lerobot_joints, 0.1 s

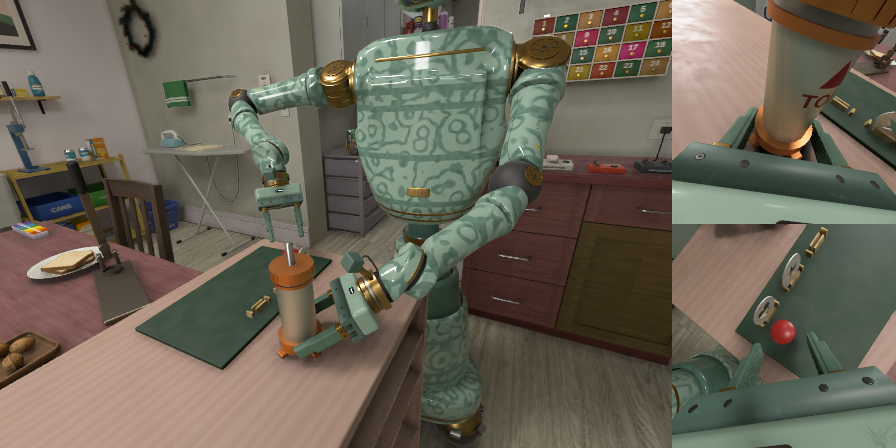R joints 57 84 -86 132 61 -44 -148, 366 -284 73, 40 33 -86, 65 -76 1, 61. L joints 50 -3 -55 43 -96 26 -70, 612 -115 24, 48 -77 -42, -85 -53 1, 71. Torso joints 353. Base. Camera 960 111 379, -85 -37 -38, -38 92 -6
{"right_j1.pos": 56.8, "right_j2.pos": 83.7, "right_j3.pos": -86.1, "right_j4.pos": 132.0, "right_j5.pos": 61.4, "right_j6.pos": -43.9, "right_j7.pos": -148.0, "right_grip.pos": 55, "left_j1.pos": 50.0, "left_j2.pos": -2.9, "left_j3.pos": -55.0, "left_j4.pos": 43.4, "left_j5.pos": -95.6, "left_j6.pos": 25.9, "left_j7.pos": -69.7, "left_grip.pos": 64, "t1.pos": 352.9, "forward.pos": 0.0, "left.pos": 0.0, "turn_left.pos": 0.0}

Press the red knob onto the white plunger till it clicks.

{"right_j1.pos": 56.8, "right_j2.pos": 83.6, "right_j3.pos": -86.1, "right_j4.pos": 132.0, "right_j5.pos": 61.4, "right_j6.pos": -44.0, "right_j7.pos": -147.7, "right_grip.pos": 55, "left_j1.pos": 50.1, "left_j2.pos": -2.9, "left_j3.pos": -55.0, "left_j4.pos": 43.3, "left_j5.pos": -95.6, "left_j6.pos": 26.0, "left_j7.pos": -69.6, "left_grip.pos": 56, "t1.pos": 352.9, "forward.pos": 0.0, "left.pos": 0.0, "turn_left.pos": 0.0}
